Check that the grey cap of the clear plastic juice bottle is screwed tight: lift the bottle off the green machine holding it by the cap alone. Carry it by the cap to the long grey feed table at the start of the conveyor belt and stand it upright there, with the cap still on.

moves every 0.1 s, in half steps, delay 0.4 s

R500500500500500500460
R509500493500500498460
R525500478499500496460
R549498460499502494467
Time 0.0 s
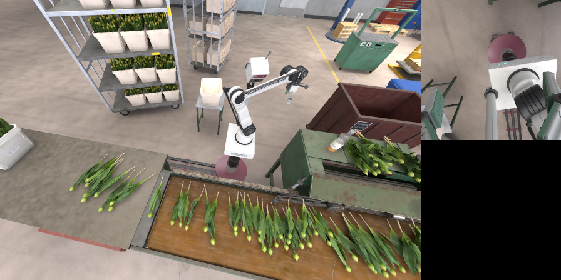C554 R671708519500600500481500402126e552674482

R568496443497502490500
R586496430496502488500
R599496418496502484500
R608496411496502484500
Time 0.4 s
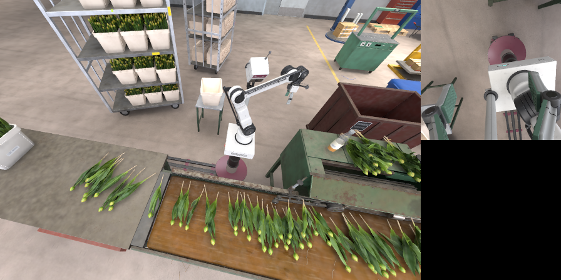C554 R674708516502600500481500402086e553674484

R611496408495504483500
R614496410495504483500
R612496410493504483500
R614496410493502483500
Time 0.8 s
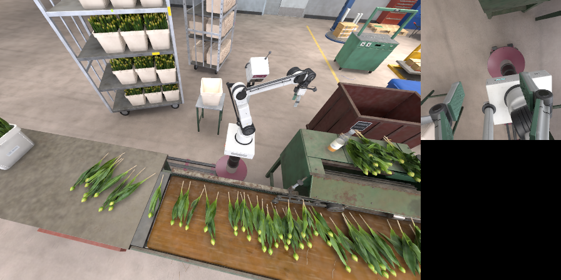C554 R689708504509600498480500402080e560671492

R614498410493502483500
R616498412495502483500
R614498412495504483500
R616498414495504483500
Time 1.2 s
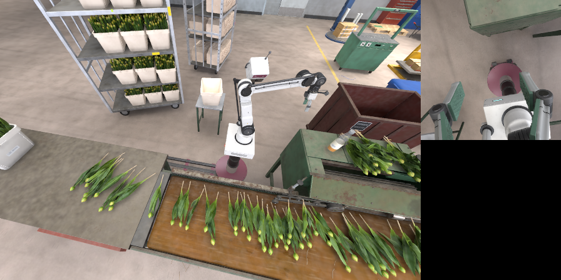C554 R705707491516599496478500402080e568668496

R616500414495504483500
R619500415495504483500
R619500417495502483500
R619502417493502483500
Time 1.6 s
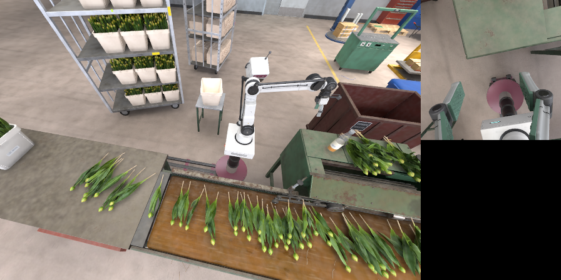C554 R727707475526596494476500403080e585665497

R621502419493502483500
R622504423495504483500
R624506424495504483500
R619508433496504484500
